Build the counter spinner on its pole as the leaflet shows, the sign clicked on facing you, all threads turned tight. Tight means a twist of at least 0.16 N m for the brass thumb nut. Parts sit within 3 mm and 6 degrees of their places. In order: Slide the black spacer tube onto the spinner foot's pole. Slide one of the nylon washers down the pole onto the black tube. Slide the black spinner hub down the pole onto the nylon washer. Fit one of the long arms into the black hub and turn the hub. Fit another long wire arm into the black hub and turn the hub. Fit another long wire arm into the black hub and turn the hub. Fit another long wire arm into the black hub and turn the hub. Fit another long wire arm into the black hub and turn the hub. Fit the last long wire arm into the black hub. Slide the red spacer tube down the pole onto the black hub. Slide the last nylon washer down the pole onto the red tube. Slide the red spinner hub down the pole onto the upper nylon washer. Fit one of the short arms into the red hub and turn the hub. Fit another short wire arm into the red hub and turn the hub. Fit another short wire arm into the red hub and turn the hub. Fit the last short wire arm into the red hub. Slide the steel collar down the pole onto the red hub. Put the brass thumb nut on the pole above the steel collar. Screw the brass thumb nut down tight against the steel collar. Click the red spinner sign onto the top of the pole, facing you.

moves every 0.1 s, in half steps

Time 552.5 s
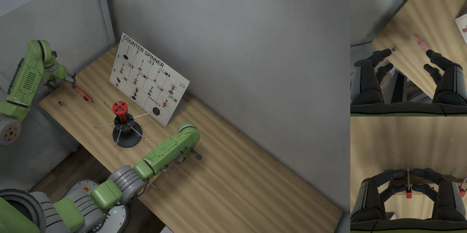C564 R529770329503600497435500424012t518486631i518514631m482514630r482486630e473690279 L385735400498600509599500512073t518545647i518456646m482456646r482545646e362690323

hold
Ri500495500
Rt500504500i500495500m500495500r500505500
Rt500499499i500499499m500495500r500505500
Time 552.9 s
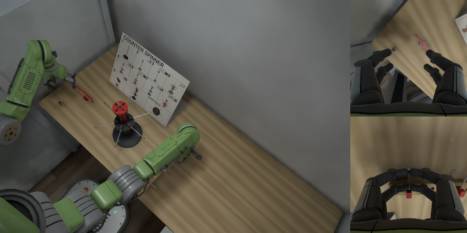C564 R529770329503600497435500424001t519492631i518509632m482508630r482492631e473690279 L385735400498600509599500512073t518545647i518456646m482456646r482545646e362690323

Ri500500499r500505500
Rt500502498i500495497m500497498r500503498
Rt500504498i500493497m500496496r500504496
hold
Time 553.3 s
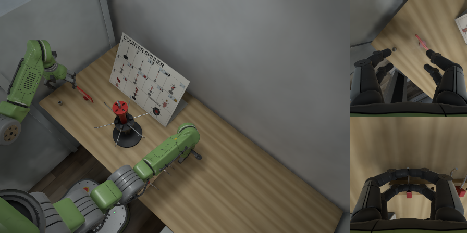C564 R529770329503600497435500424000t519493630i518507630m482507630r482493631e473690279 L385735400498600509599500512073t518545647i518456646m482456646r482545646e362690323

Rm500496497r500505497
Rt500504498i500494497m500495497
Ri500493496m500494497r500506497
Rt500505497i500492495m500493496r500507496
hold
Rt500506496i500491494m500492495r500509495
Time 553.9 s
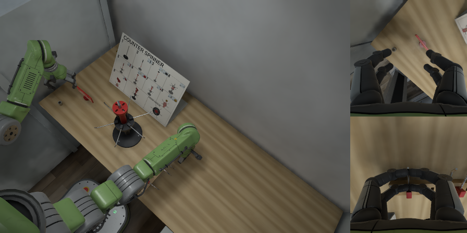C564 R529770328503600497435500424000t519493630i518507630m482507630r482493630e473690279 L385735400498600509599500512073t518545647i518456646m482456646r482545646e362690323

Ri500490494m500491495
R497498501t500507495i500489493m500490494r500510494
hold
Rt500508495i500487492m500489493r500512493
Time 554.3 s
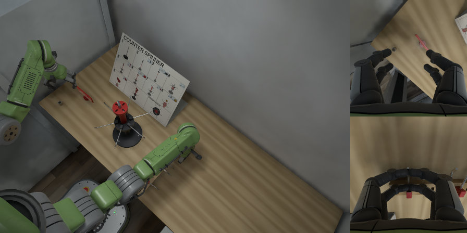C564 R530770329503600497435500424000t519493630i518507630m482507630r482493630e473690279 L385735400498600509599500512073t518545647i518456646m482456646r482545646e362690323

L498500499
Rt500509494i500486491m500487492r500513492
R496492498i500485490m500486491r500514491
R496482498t500510493i500484489r500514490
R498466499m500485490r500515490
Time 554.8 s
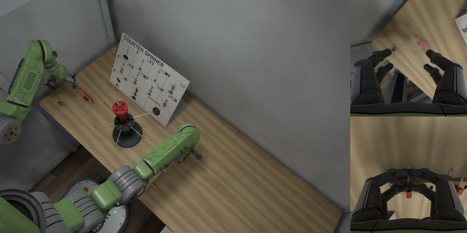C564 R529768328503600497435500424000t519493630i518507630m482507630r482493631e472690278 L385735400498600509599501512073t518545647i518456646m482456646r482545646e362690323

R497452501t499511492i500483488m500484489r500516489
R498452499
R498462499
R499480497499500502500
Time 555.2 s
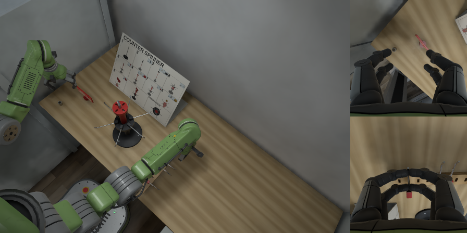C564 R529759329503600497435500424000t518493630i518507630m482507630r482493631e471689278 L385735400499600509599500512073t518545647i518456646m482456646r482545646e362690323

R501492498
Rt501511492i500482487
hold
hold
hold
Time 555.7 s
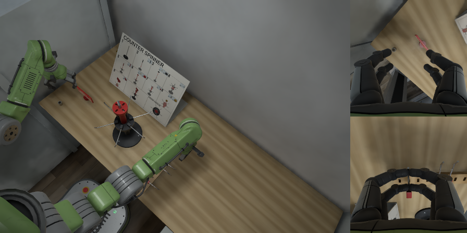C564 R529759329502600497435499424000t519493630i518507630m482507630r482493631e472688278 L385735400498600509599500512073t518545647i518456646m482456646r482545646e362690323

R496486498
R498472499
R498456499
R499446497
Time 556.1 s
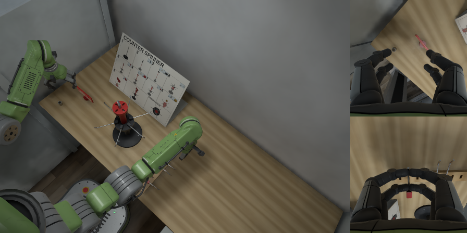C564 R529754329503600497435500424000t519493630i518507630m482507630r482493631e471687277 L385735400498600509599500512073t518545647i518456646m482456646r482545646e362690323

R499452497
R498466499
R498484499
hold
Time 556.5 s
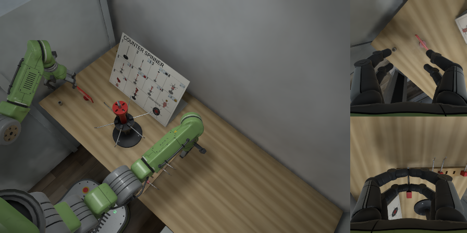C564 R529747329503600497435500424000t519493630i518507630m482507630r482493631e471685277 L385735400498600509599500512073t518545647i518456646m482456646r482545646e362690323

hold
hold
hold
R500498496
hold
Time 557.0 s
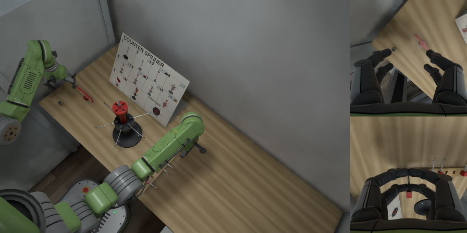C564 R529747329502600497435499424000t519493630i518507630m482507630r482493631e471685278 L385735400498600509599500512073t518545647i518456646m482456646r482545646e362690323

hold
hold
B497498500
B488491500
B475483500
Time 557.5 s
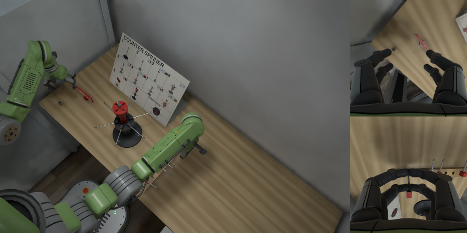C564 R529747328502600497435499424000t519493630i518507630m482507630r482493631e471685275 L385735400498600509599500512073t518545647i518456646m482456646r482545646e362690321

B463476500
B455471500
B452468500
B454469500
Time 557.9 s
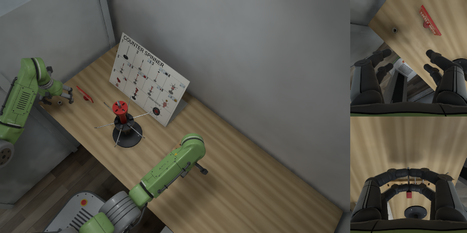C564 R529746304502600497435499424000t519493630i518507630m482507630r482493631e471686253 L385735376499600509599500512073t518545647i518456646m482456646r482545646e362690299

B460474500
L501506513498500499500 B470480500
B484489500
hold
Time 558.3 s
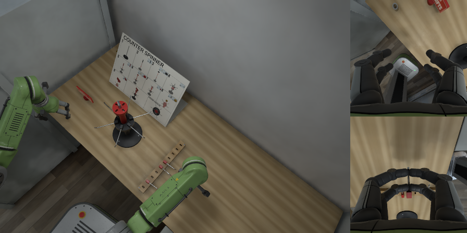C564 R530746288502600498435500424000t519493630i518507630m482507630r482493631e472685239 L386734360499600509599500512073t518545647i518456646m482456646r482545646e363690284

hold
hold
Ri500482486
hold
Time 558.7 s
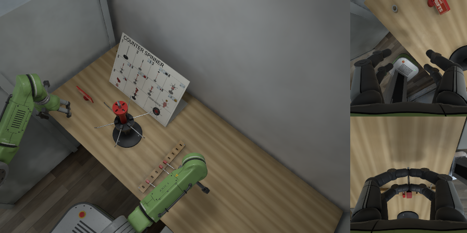C564 R530747291502600496435499424000t519493630i518507630m482507630r482493631e472685239 L386736363499600508599500512073t518545647i518456646m482456646r482545646e363690285

hold
hold
hold
hold
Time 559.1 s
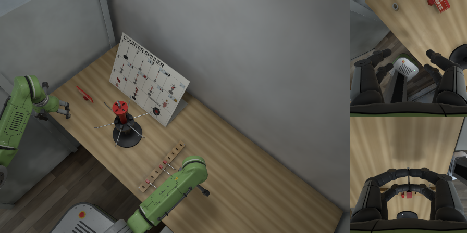C564 R530747289502600497435499424000t519493630i518507630m482507630r482493631e472685238 L386735361499600509599500512073t518545647i518456646m482456646r482545646e363690284

hold
R491492505 Lt500497500i500503500m500503500r500497500
R480482511502500501500 Lt500491500i500509500m500509500r500491500
R465470522503500503500 Lt500488500i500512500m500512500r500488500
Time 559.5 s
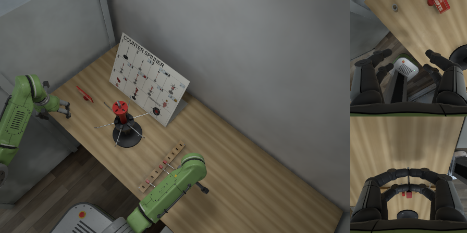C564 R528745291502600497435499424000t519493630i518507630m482507630r482493631e471685239 L386735361499600508599500512067t518542647i518458646m482458646r482542646e363690284

R451458536502500505500 Lt500488500i500512500m500512500r500488500
R437446550502500505500 Lt500488500i500512500m500512500r500488500
R431440558502500505500 Lt500499500i500501500m500502500r500499500
R429436562 Lt500490498i500514497m500515497r500486497
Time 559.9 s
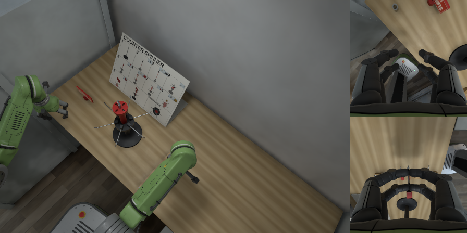C564 R518737299500600499435499424000t519493630i518507630m482507630r482493631e468682242 L386735361499600509599500512042t518528647i518471646m482471646r482530646e363690284

R429434562503498503500 Lt500498500i500501500m500502500r500498500
R430434560 Lt500495500i500504500m500504500r500496500
R432434561 Lt500496499i500506499m500506499r500494499
R431434563499500502500 Lt500484494i500523492m500523491r500477492
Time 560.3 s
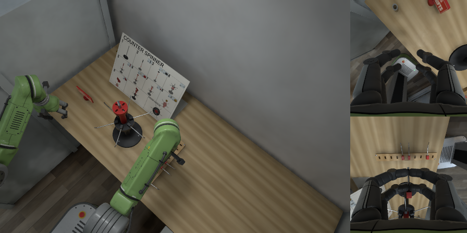C564 R501721314498600500436499423000t519493630i518507630m482507630r482493631e464676249 L386735361499600509599500512032t518524646i518476646m482477646r482524646e363690284

R432434565498500499500 Lt500499500i500501500m500501500r500499500
R434434566497498497500 Lt500505502i500494503m500493503r500506503
R434436566495498496500
R433438568494500493500 Lm500493502r500506502
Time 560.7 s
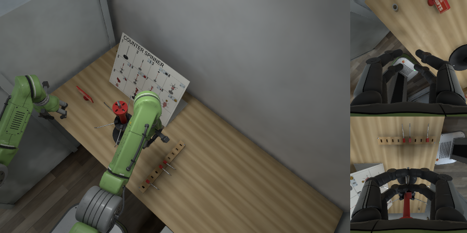C564 R487708329500600498436498423000t519493630i518507630m482507630r482493631e460665261 L386735361499600509599500512029t518523646i518478646m482478646r482522646e363690284

R433442568495500491500i500481485m500485490r500515490
R441450560496498490500
R452458549495498491500
R465470533496500494500
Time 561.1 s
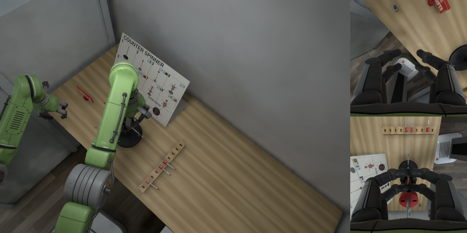C564 R476698341506600493437499423000t519493630i518507630m482507630r482493631e454653273 L386735361499600509599500512032t518524647i518477647m482476647r482524647e363690284

R480482518500500496500
R493492506
hold
hold
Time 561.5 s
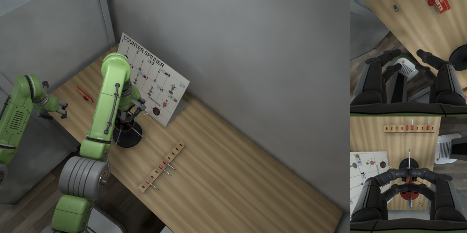C564 R472695345509599492437500423000t519493630i518507630m482507630r482493631e452651276 L386735361499600509599500512032t518524647i518477647m482476647r482524647e363690284

hold
R500498496
hold
R497500497
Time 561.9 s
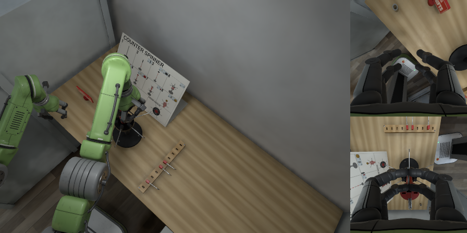C564 R472695345509599492437500423000t519493630i518507630m482507630r482493631e452651276 L386735361499600509599500512032t518524647i518477647m482476647r482524647e363690284

R496502498
R493504501497500501500
R490504503
R490504503
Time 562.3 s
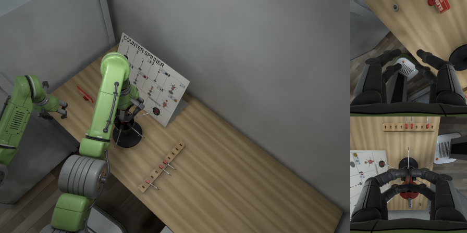C564 R471696346509599491437498422000t519493630i518507630m482507630r482493631e451650277 L386735361499600509599500512032t518524647i518477647m482476647r482524647e363690284

R496504500
R499504497
R500504496
R500506494
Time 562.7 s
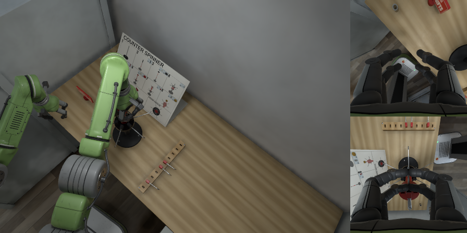C564 R470698347509599491437498423000t519493630i518507630m482507630r482493631e451651278 L385735361499600509599500512032t518524647i518477647m482476647r482524647e363690284

R502504496
R502504496
hold
hold
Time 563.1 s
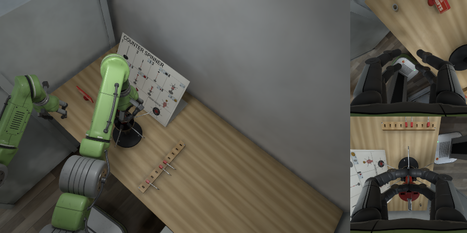C564 R470699347509599491437498423000t519493630i518507630m482507630r482493631e451652277 L386735361499600509599500512032t518524647i518477647m482476647r482524647e363690284

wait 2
Rt499512491i500481484
R500498494
hold
R500498494
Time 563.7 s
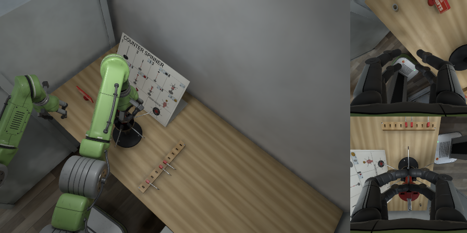C564 R470699346509599491437499423000t518493630i518507630m482507630r482493631e451652277 L386735361499600509599500512032t518524647i518477647m482476647r482524647e363690284

hold
hold
R502502496
R500506496
R498510495499504502500
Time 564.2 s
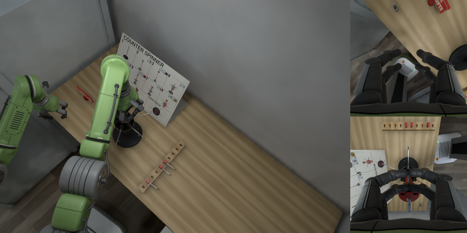C564 R470699346509599491437498423000t518493630i518507630m482507630r482493631e451653277 L386735361499600509599500512032t518524647i518477647m482476647r482524647e363690284

R497510492499512502500
R492506488500528500500
R486502481501542498500e496506494
R480500481500550500500
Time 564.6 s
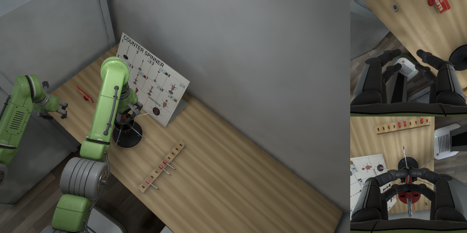C564 R468701345507599490423498436000t518493630i518507630m482507630r482493631e451654276 L386735361499600508599500512032t518524647i518477647m482476647r482524647e363690284

R480500481500552500500
R478500485500552500500
R477500486500552500500
R476500490499552502500
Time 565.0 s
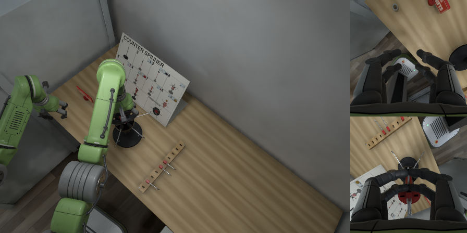C564 R464701342502599489405499469000t518493630i518507630m482507630r482493631e450657275 L386735361499600509599500512032t518524647i518477647m482476647r482524647e363689284

R475500492499554502500
R474500494500554500500
R474500496500552500500
R475500498499552502500
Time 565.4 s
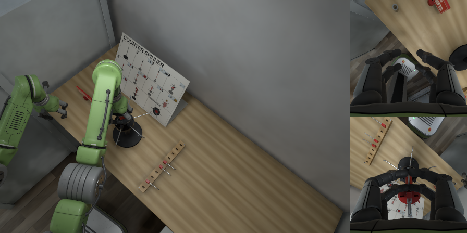C564 R459701341498599489400499504000t518493630i518507630m482507630r482493631e448659274 L386735361499600509599500512032t518524647i518477647m482476647r482524647e363689284

R476500501499552502500
R477500504500552500500t501512491m500485491r500515491
R478500506500552500500
R479500509499552502500
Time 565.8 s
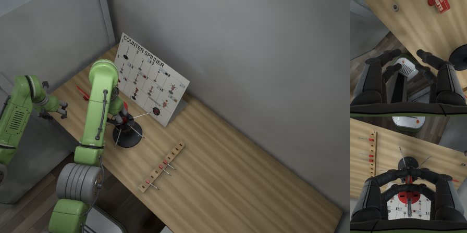C564 R453701343493599491411498546000t518493630i518507630m482507630r482493631e447660275 L386735361499600509599500512032t518524647i518477647m482476647r482524647e363689284

R481498510499548502500
R487500505499536502500
R492500503500522500500
R499500497500506500500
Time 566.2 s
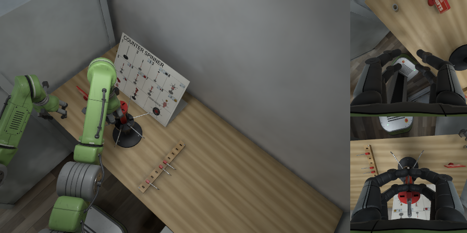C564 R450701345491599493427498568000t519493630i518507630m482507630r482493631e446661276 L385735361499600509599500512032t518524647i518477647m482476647r482524647e363689284

R502500494500494500500
R503500493499490502500
R503500493499490502500
hold
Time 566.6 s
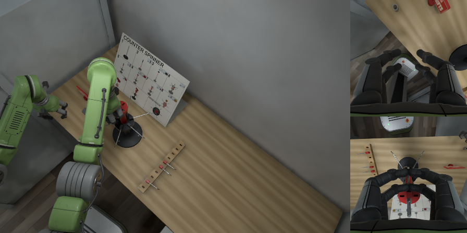C564 R450701345491599492424498565000t519493630i518507630m482507631r482493631e447660276 L385735361499600509599500512032t518524647i518477647m482476647r482524647e363689284

R502500494
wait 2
Rt500506496i500489492m500492496r500508496
R502500496500502500500t500500499i500499500m500499500r500501500
Rt500499500i500501500m500501500r500499500
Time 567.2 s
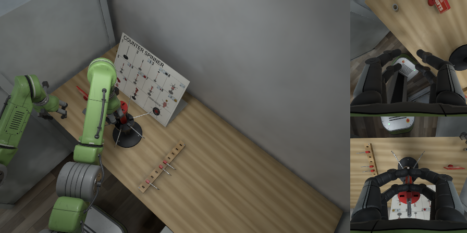C564 R450701345491599492423498564000t519493630i518507630m482507631r482493631e447660276 L385735361499600509599500512032t518524647i518477647m482476647r482524647e363689284

R502500496500498500500t500498500i500502500m500502500r500498500e500490500 Le501502503
R502496496t500497500i500503500m500503500r500497500e502484501 Le501504503
R502490496t500497500i500504500m500503500r500497500e502484501 Le501504503
R502484496t500496500i500505500m500505500r500494500
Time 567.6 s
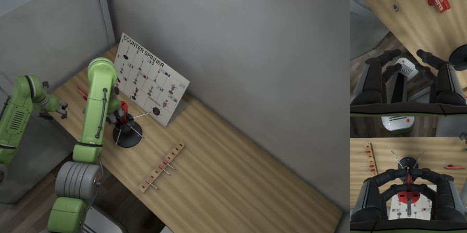C564 R450701345491599492423498564004t519490630i518510630m482510631r482490631e447658275 L385735361499600508599500512032t518524647i518477647m482476647r482524647e363690284

R503474497t500497501
R506466496502500501500t500497501r500497500
R513464490506498500500
R522476477515492500500
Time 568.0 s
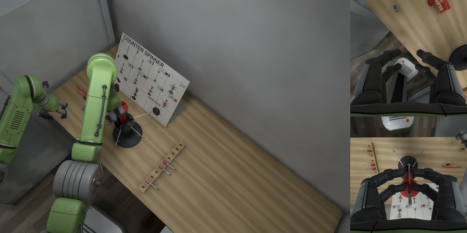C564 R452695344491599494423497563011t519486631i518514630m482513631r482486631e447655274 L385735361499600509599500512032t518524647i518477647m482476647r482524647e363690284

R532492463526486500500e513540443 Le501502503
R545518449533478498500 Le501496503
R554540442536472497500
R558560442533468494500
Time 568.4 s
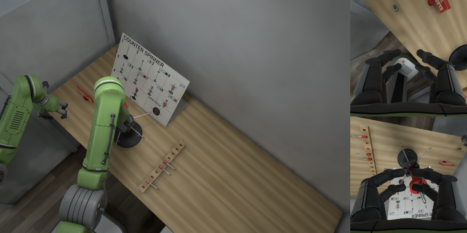C564 R460697336491598516414485549012t519486631i518514630m482514631r482486631e450669258 L385735361499600508599500512032t518524647i518477647m482476647r482524647e363690284

R557570450525466491500
R558578459513462488500
R557582467505460487500
R557582471497458486500
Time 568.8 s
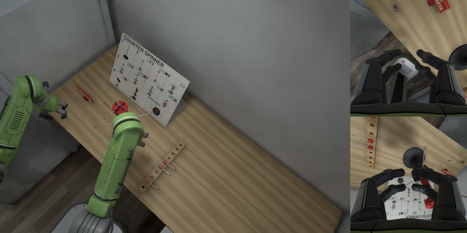C564 R473713327492596526403487521012t519486631i518514630m482514631r482486631e452683245 L386735361499600509599500512032t518524647i518477647m482476647r482524647e363690284

R559580472493456486500
R561578471491454485500
R561576473490454487500
R563572474487454488500
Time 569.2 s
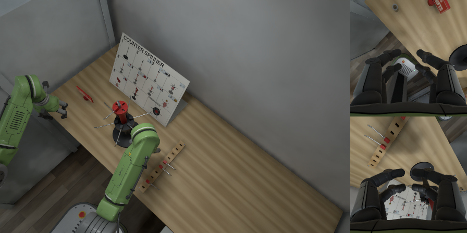C564 R486731322494598517401496488012t519486631i518514630m482514631r482486631e456686243 L386735361499600509599500512032t518524647i518477647m482476647r482524647e363690284

R563572474486454488500
R564572476485452489500
R564570476486452492500
R564568476486450492500
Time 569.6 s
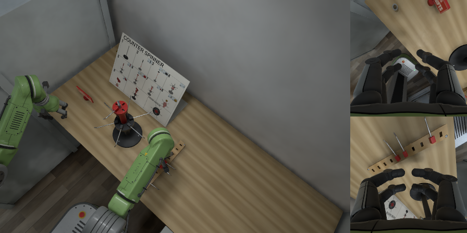C564 R498745317496600506409499459012t519486631i518514630m482514631r482486631e462685247 L386735361499600509599500512032t518524647i518477647m482476647r482524647e363690284

R564566474483452493500
R559558477484456496500
R551548482488462497500
R534534486493474497500
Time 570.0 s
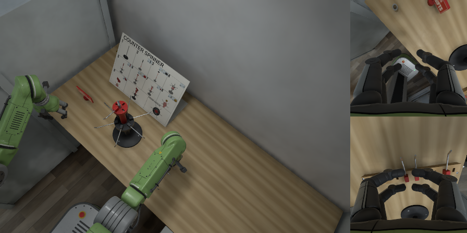C564 R511758312498600494428495431012t519486631i518514630m482514631r482486631e470680254 L386735361499600509599500512032t518524647i518477647m482476647r482524647e363690284

R521518491494484498500
R509506495
hold
R499498497501500498500
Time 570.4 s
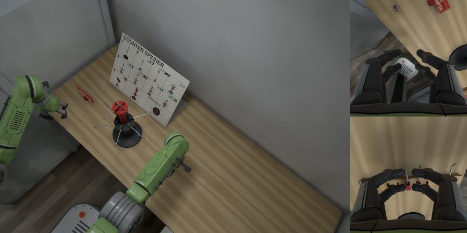C564 R515763311500600490435492424012t519486631i518514630m482514631r482486631e472679256 L386735361499600509599500512032t518524647i518477647m482476647r482524647e363690284

hold
hold
hold
R496498498
R496498498
